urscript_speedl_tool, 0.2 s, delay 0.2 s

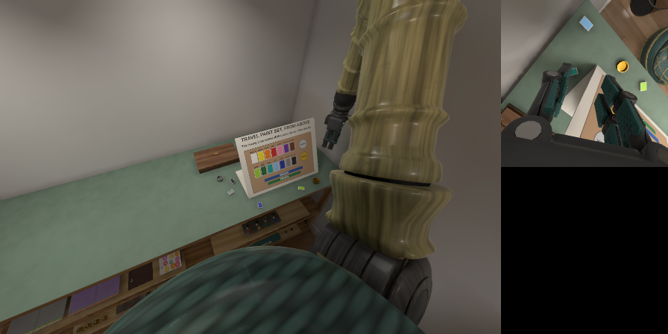R 392 540 657, 5 100 -4, -62 0 -78, 44. Base. Head -33 48. Camera 727, 0 74 67, 100 0 0

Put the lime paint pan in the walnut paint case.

speedl(in_tool([0.055, 0.212, 0.133, -0.12, 0.07, 1.27]), a=5)
rq_move(154)
set_base([0.000, 0.000, 0.00])
set_head([0.00, 0.00])
